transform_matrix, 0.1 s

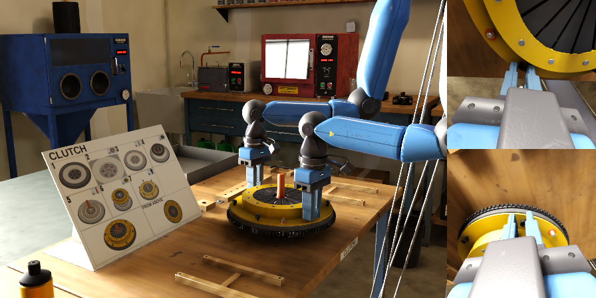R 468 -188 903, 0 0 -100, -66 -76 0, 18. L 334 47 904, 0 0 -100, -65 -76 0, 18. Base. Camera 516 1194 1343, 3 -97 -23, -100 -3 -1
right matrix: 0.755 -0.656 0.003 0.468 -0.656 -0.755 0.000 -0.188 0.002 -0.002 -1.000 0.903; gripper: 0.018
left matrix: 0.759 -0.652 0.003 0.334 -0.652 -0.759 0.000 0.047 0.003 -0.002 -1.000 0.904; gripper: 0.018
base: 0.000 0.000 0.000

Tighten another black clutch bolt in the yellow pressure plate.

right matrix: 0.980 -0.199 0.002 0.470 -0.199 -0.980 0.002 -0.185 0.002 -0.002 -1.000 0.903
left matrix: 0.981 -0.193 0.003 0.332 -0.193 -0.981 0.001 0.044 0.003 -0.002 -1.000 0.904
